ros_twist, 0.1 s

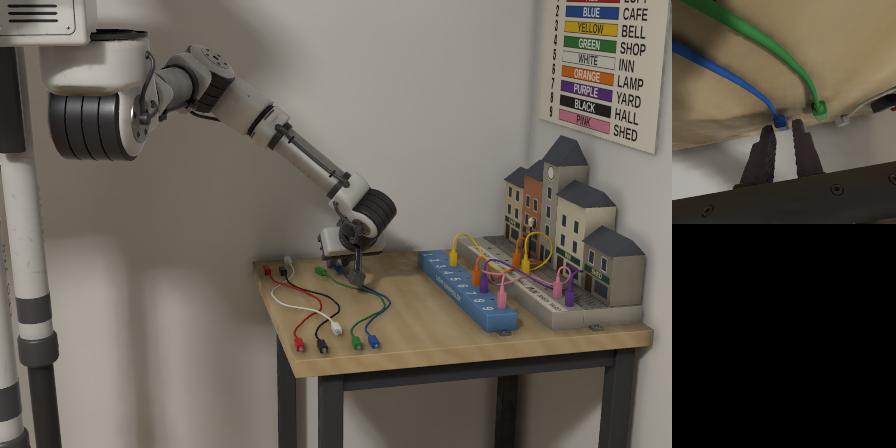R 634 432 21, -11 79 -61, -99 -14 0, 19. Base. Camera 318 -1146 517, 19 95 -25, 98 -19 0

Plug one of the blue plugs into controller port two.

twist: {linear: {x: -0.008, y: -0.001, z: -0.010}, angular: {x: 0.00, y: 0.00, z: 0.00}}
gripper: {position: 0.019}
cmd_vel: {linear: {x: 0.000, y: 0.000}, angular: {z: 0.00}}
